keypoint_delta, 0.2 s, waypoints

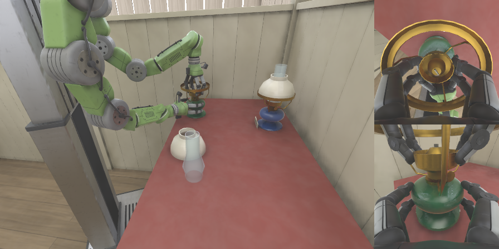R 16 413 956, 65 17 74, 75 0 -66, 92, tips 18 -53 147, 18 56 147, -18 54 147, -18 -51 147. L 28 339 967, 0 100 0, 58 -1 -81, 56, tips 19 36 146, 18 -36 146, -18 -36 146, -18 35 146. Base. Camera 1277, -2 49 87, 100 5 0

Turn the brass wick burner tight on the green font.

R500500500511500490489500510t499517500i501474500m501475499r501525498 L499500500492501512510501489t500493499i500511498m501511499r501489499 B500500500
